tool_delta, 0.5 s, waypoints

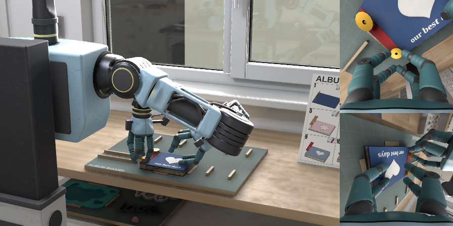R 24 647 1627, -72 64 26, -61 -77 21, 31, tips 19 -23 131, 19 24 131, -19 23 131, -19 -23 131. L -100 660 1630, -7 100 -3, 39 0 -92, 18, tips 19 17 130, 19 -17 131, -19 -5 127, -19 5 127. Base. Camera 1513, 0 30 95, 100 1 0

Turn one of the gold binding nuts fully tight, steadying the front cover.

R501496503500500500511t500490501i500500500m500500500r500486502 L506514499493500405516t500509500i500493500m500484503r500515503 B500500500
